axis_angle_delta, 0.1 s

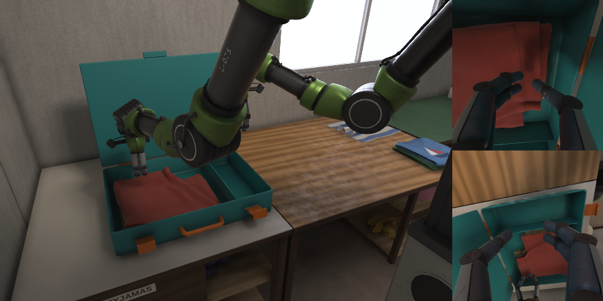R 595 27 240, 0 0 -100, -99 13 0, 50, tips 0 -34 146, 12 33 147, -12 33 147. L 670 348 108, 7 0 -100, 99 -14 7, 14, tips 0 16 145, 12 -15 146, -12 -16 147. Base. Camera -224 456 620, 80 -38 -46, -43 -90 -1

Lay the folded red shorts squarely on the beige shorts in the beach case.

right position: 1.8 -1.9 0.1; rotation: -0.45 0.38 -0.80 0.4; gripper: 4.6; thumb: 0.0 0.2 0.0; index: 0.0 -0.2 0.0; middle: 0.0 -0.2 0.0
left position: 0.7 -0.2 -3.0; rotation: 0.24 -0.38 -0.89 0.2; gripper: 0.9; thumb: 0.0 -0.3 -0.1; index: 0.0 0.3 0.0; middle: 0.0 0.3 0.0
base: 0.0 0.0 0.0
